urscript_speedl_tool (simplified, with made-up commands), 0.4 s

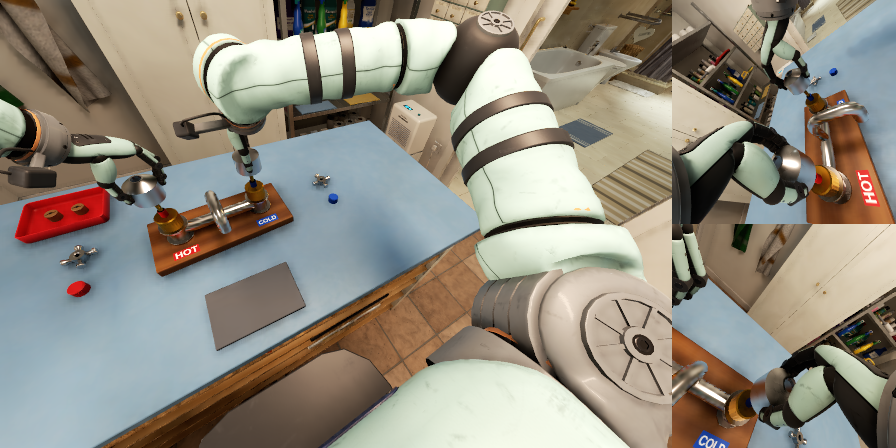R -158 295 380, -1 100 0, -39 0 92, 44, tips 13 11 105, 20 67 105, 6 67 105. L -308 296 283, 0 100 0, -37 0 -93, 43, tips 12 -11 104, 21 -66 105, 5 -68 105. Base. Camera 466, 7 79 61, 100 -8 0

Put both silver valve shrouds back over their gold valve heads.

right: speedl(in_tool([-0.001, 0.004, 0.077, 0.01, -0.02, 0.00]), a=5)
right: rq_move(163)
right: set_thumb([0.000, 0.000, 0.000])
right: set_index([0.000, 0.000, 0.000])
right: set_middle([0.000, 0.000, 0.000])
left: speedl(in_tool([0.002, -0.003, 0.076, 0.01, 0.02, 0.00]), a=5)
left: rq_move(166)
left: set_thumb([0.000, 0.000, 0.000])
left: set_index([0.000, 0.000, 0.000])
left: set_middle([0.000, 0.000, 0.000])
set_base([0.000, 0.000, 0.000])
